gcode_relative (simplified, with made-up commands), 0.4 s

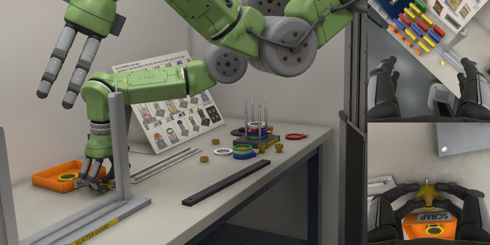R 512 -170 3, 5 -5 -100, 64 77 -1, 25, tips 18 -23 130, 18 18 129, -18 14 128, -18 -14 128. L 468 321 348, 47 8 -88, 17 -98 0, 126, tips 18 74 147, 18 -74 147, -18 -74 147, -18 74 147. Base. Camera 254 1127 478, 4 -97 -23, -100 -3 -5

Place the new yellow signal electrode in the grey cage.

T1 G91 G1 X0.1 Y-0.2 Z4.5 A0.0 B0.0 C0.0 S10.0
T1 M100 (thumb) 0.0 -1.6 0.4
T1 M100 (index) 0.0 2.2 1.5
